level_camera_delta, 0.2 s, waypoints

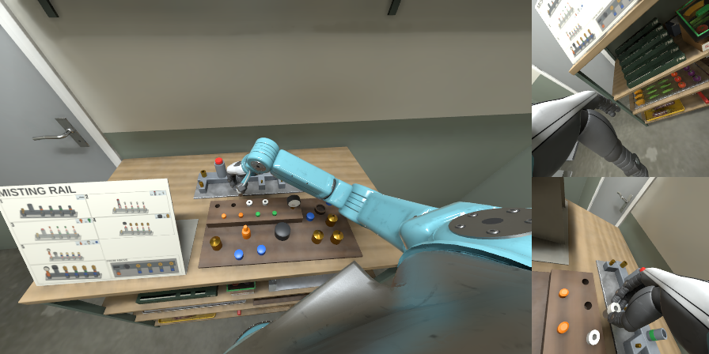R -93 476 412, 0 100 0, -73 0 68, 14, tips 15 32 125, 24 61 126, 7 60 125. L -399 685 -188, 0 100 0, 50 0 -87, 96, tips 15 12 123, 21 -106 124, 4 -106 125. Base. Head -30 46. Camera 1439, 0 71 70, 100 0 0

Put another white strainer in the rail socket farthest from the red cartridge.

R546483532500500500486t501511497i498493498m499494498 L500500500
